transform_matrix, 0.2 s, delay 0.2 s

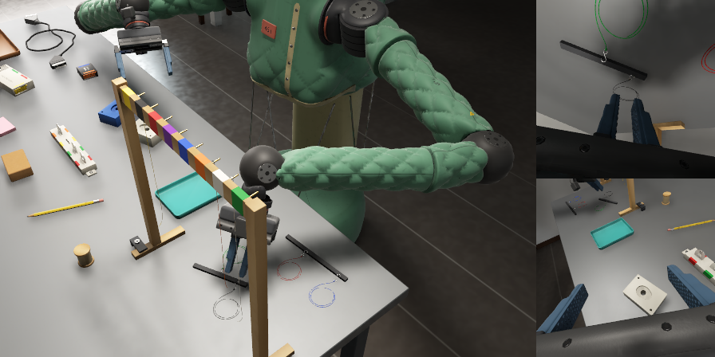R 586 -102 956, 45 68 -58, 85 -53 4, 110. L 847 452 837, 54 12 -83, -36 93 -10, 18. Camera 1305 927 1658, -57 -48 -66, -64 77 -1
right matrix: 0.281 0.845 0.455 0.586 0.504 -0.533 0.679 -0.102 0.817 0.038 -0.576 0.956; gripper: 0.110
left matrix: -0.759 -0.360 0.543 0.847 -0.354 0.927 0.120 0.452 -0.547 -0.101 -0.831 0.837; gripper: 0.018

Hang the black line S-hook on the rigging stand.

right matrix: 0.280 0.845 0.455 0.586 0.503 -0.533 0.680 -0.102 0.818 0.039 -0.575 0.956
left matrix: -0.820 -0.260 0.510 0.855 -0.222 0.965 0.136 0.454 -0.528 -0.002 -0.849 0.813
